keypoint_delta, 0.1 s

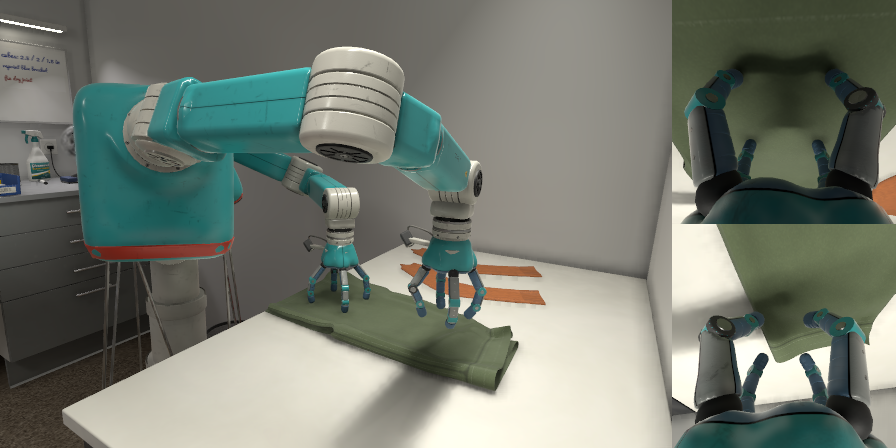R 186 283 647, 0 100 0, 100 0 -5, 60, tips 0 -37 123, 36 0 124, 0 37 123, -37 0 124. L 13 361 893, 0 100 -1, -19 1 98, 110, tips 0 61 123, 61 0 123, 0 -62 123, -62 0 123. Base. Camera 1177, 0 21 98, 100 -2 0

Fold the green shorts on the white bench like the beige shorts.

R500500500495500501504500500t500500500i500500500m500500500r500500500 L490502507497501504501500496t500500499i500500500m500500499r500500500 B500500500
